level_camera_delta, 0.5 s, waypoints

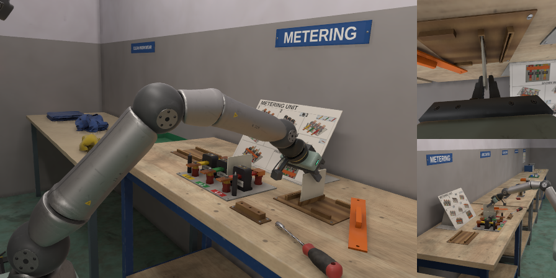R 334 300 937, 61 65 45, -59 0 81, 10. Base. Camera 385, 1 21 98, 100 -4 0

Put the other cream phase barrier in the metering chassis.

R499486500500500500491
